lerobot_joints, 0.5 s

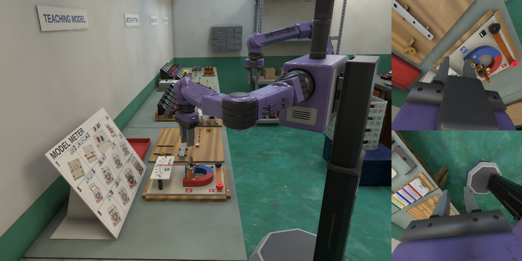R joints 157 51 34 119 -28 -93 -30, 420 -245 244, 0 0 -100, -97 -22 0, 35. L joints 69 86 110 119 -56 -109 -44, 413 378 118, 0 0 -100, -93 38 0, 36. Torso joints 728. Base. Camera -219 1217 558, 54 -76 -35, -82 -57 -2
{"right_j1.pos": 157.5, "right_j2.pos": 51.1, "right_j3.pos": 34.2, "right_j4.pos": 119.3, "right_j5.pos": -28.2, "right_j6.pos": -92.8, "right_j7.pos": -30.5, "right_grip.pos": 37, "left_j1.pos": 69.2, "left_j2.pos": 86.3, "left_j3.pos": 109.7, "left_j4.pos": 119.2, "left_j5.pos": -56.3, "left_j6.pos": -109.3, "left_j7.pos": -44.2, "left_grip.pos": 38, "t1.pos": 728.1, "forward.pos": 0.0, "left.pos": 0.0, "turn_left.pos": 0.0}

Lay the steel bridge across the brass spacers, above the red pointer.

{"right_j1.pos": 157.4, "right_j2.pos": 51.0, "right_j3.pos": 34.2, "right_j4.pos": 119.2, "right_j5.pos": -28.1, "right_j6.pos": -92.9, "right_j7.pos": -30.5, "right_grip.pos": 37, "left_j1.pos": 67.3, "left_j2.pos": 59.5, "left_j3.pos": 107.8, "left_j4.pos": 101.5, "left_j5.pos": -65.9, "left_j6.pos": -110.0, "left_j7.pos": 12.0, "left_grip.pos": 38, "t1.pos": 728.1, "forward.pos": 0.0, "left.pos": 0.0, "turn_left.pos": 0.0}
